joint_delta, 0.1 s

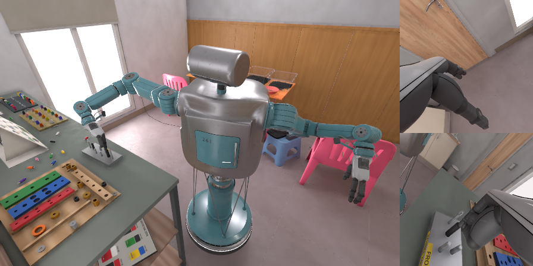R joints 92 119 -97 90 147 -79 -101, 260 -540 74, 13 21 -97, 51 83 25, 0, tips 21 44 80, 17 47 124, 6 44 74. L joints -42 19 88 124 90 -88 -37, 145 540 51, 0 0 -100, -100 0 0, 96, tips 15 12 123, 21 -106 124, 4 -106 125. Torso joints 217. Base. Camera 832 165 676, -78 -28 -56, -33 94 -1

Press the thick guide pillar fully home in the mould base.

R478500555520467501549500t500500501i500499500m500500500 L500500499500499500500500 B500500500
